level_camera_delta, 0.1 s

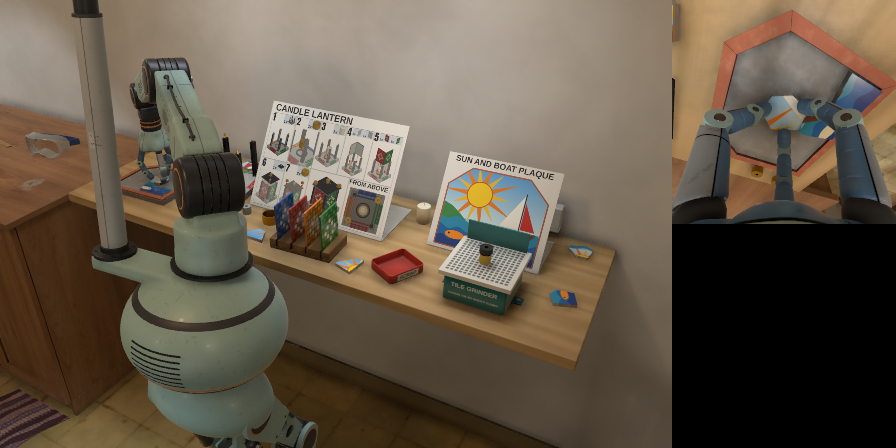R -546 809 1689, 0 100 0, -51 0 -86, 36, tips 0 -25 147, 24 12 147, -23 13 147. Base. Camera 848, -1 51 86, 100 2 0

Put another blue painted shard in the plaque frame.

R500500500500500500511t500492500i504504499m495503499
